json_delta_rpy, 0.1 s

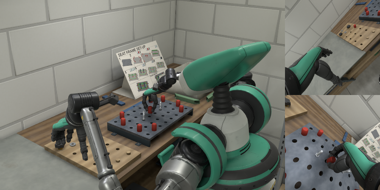R 563 -278 89, 0 0 -100, 100 3 0, 16, tips 15 29 124, 24 60 126, 6 62 125, -10 43 56, -22 42 51. L 359 382 270, 0 0 -100, -97 24 0, 96, tips 15 12 123, 21 -106 124, 4 -106 125, -13 -107 122, -28 -104 102. Base. Camera -306 920 804, 56 -73 -40, -79 -61 1

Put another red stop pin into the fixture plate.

{"right": {"position": {"x": 0.5, "y": -0.1, "z": -1.0}, "rotation": {"roll": -0.2, "pitch": -0.4, "yaw": -0.5}, "grip": 0.01}}
